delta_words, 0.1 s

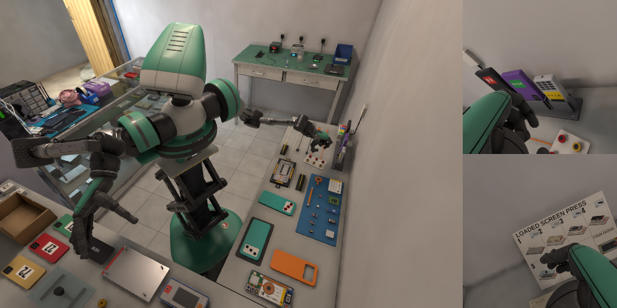R -283 485 258, 58 55 -60, -78 17 -60, 96, tips 15 -12 123, 21 106 124, 4 106 125, -13 107 122, -28 104 102. L 441 787 875, 16 99 -3, -95 14 -28, 16, tips 17 -25 106, 17 -69 107, 6 -43 74, -10 -40 66, -21 -39 60. Base. Camera 893, -1 68 74, 100 2 0

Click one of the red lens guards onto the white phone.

R right 0 L right 16 down 19 away 43 tipaway 1 ccw 3 tipleft 7 open 1t501500500i500501500m500500500r500500500l501500500 B500500500
